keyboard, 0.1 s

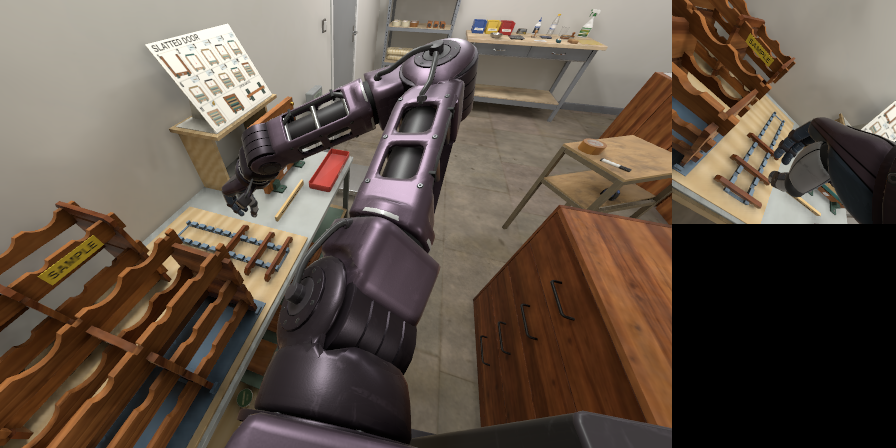R -199 378 392, 5 99 9, -92 1 38, 16, tips 13 25 104, 20 54 105, 6 54 105, -8 34 55, -18 33 50. Base. Head -80 47. Camera 1528, 0 73 68, 100 0 0

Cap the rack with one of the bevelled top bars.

> w1 x1 B -4 -21 -0.6
